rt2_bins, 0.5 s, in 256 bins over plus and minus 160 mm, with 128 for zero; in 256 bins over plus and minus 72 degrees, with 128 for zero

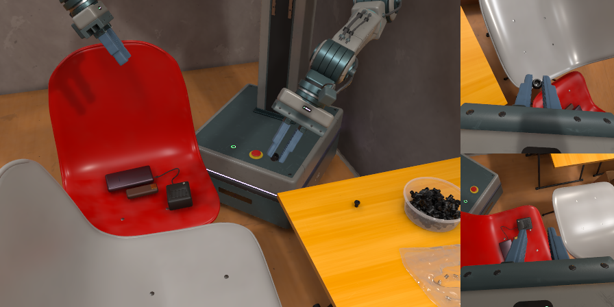R 614 -88 281, -13 54 -83, 82 53 22, 32. L 625 299 165, 58 -24 -78, 24 -87 44, 15. Camera 1276 560 716, -68 -39 -62, -49 87 0

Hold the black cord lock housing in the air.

0 89 181 93 140 173 93 181 97 45 153 101 135 127 255
